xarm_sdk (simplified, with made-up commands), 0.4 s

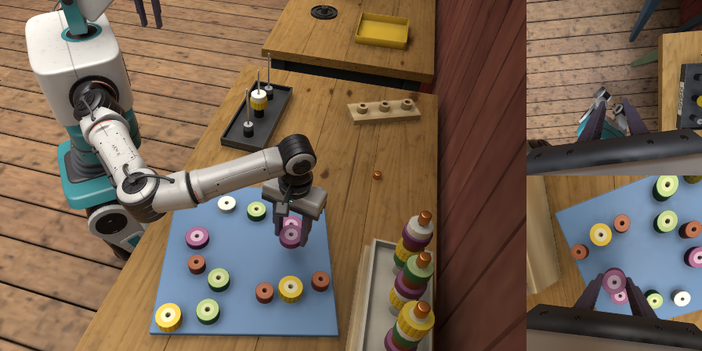R 365 -637 82, 1 0 -100, -60 80 -1, 53. L 283 192 239, 1 0 -100, 79 -62 1, 40. Base. Camera 76 -1103 870, 29 62 -73, 91 -42 0
right.set_servo_cartesian([365.0, -636.5, 81.8, -179.7, 0.2, -143.2])
right.set_gripper_position(349)
left.set_servo_cartesian([283.0, 192.5, 239.3, 179.5, -0.5, 51.9])
left.set_gripper_position(268)
base.move(0.0, 0.0, 0.0)

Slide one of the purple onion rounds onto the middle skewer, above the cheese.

right.set_servo_cartesian([390.4, -549.4, 119.0, -179.7, 0.0, -133.6])
right.set_gripper_position(331)
left.set_servo_cartesian([283.1, 192.8, 239.2, 179.5, -0.4, 51.8])
